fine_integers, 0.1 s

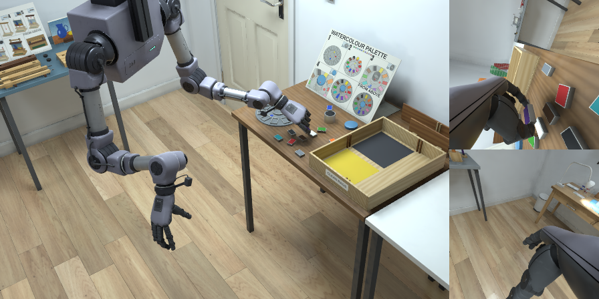R 439 -401 129, 25 23 -94, -1 -97 -24, 96, tips 15 -12 123, 26 105 124, 5 106 125, -16 106 122, -40 102 103. L 563 362 59, 40 45 -80, -84 53 -12, 18, tips 15 -23 124, 22 -69 126, 5 -44 65, -12 -41 58, -27 -38 53. Base. Camera 1190 -1264 1307, -43 67 -61, 87 48 -8
43901,-40101,12857,-28773,663,-3652,9600,1506,-1207,12306,2593,10550,12441,500,10640,12530,-1611,10626,12172,-3973,10207,10315,56263,36180,5891,-12505,21815,2682,1801,1450,-2349,12415,2247,-6936,12554,500,-4364,6529,-1155,-4099,5847,-2735,-3850,5310,0,0,0

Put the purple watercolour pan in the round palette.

43917,-40083,12852,-28787,669,-3656,9600,1499,-1201,12307,2591,10539,12445,500,10631,12533,-1610,10615,12175,-3972,10200,10320,52374,37648,6127,-10616,22730,2021,301,1580,-3145,12270,2152,-6192,12376,500,-4466,6453,-1154,-4188,5753,-2723,-3901,5258,-5,3,-1
